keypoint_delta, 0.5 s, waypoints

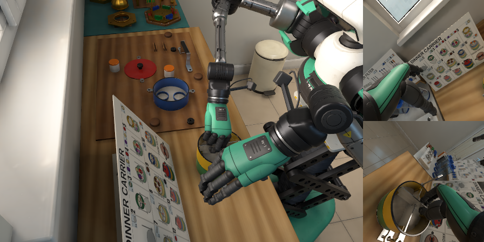R 114 694 529, -20 98 -8, 18 -5 -98, 0, tips 14 41 124, 23 53 125, 5 54 125, -10 43 56, -22 42 50. L 113 487 290, 0 100 0, 98 0 18, 96, tips 15 12 123, 21 -106 124, 4 -106 125, -13 -107 122, -28 -104 102. Base. Camera 802, 2 74 67, 100 -2 0

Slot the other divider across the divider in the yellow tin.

R503501503500500499500500499t502519493i499492497m500490494r500499500l501499501 L500500500 B500500500
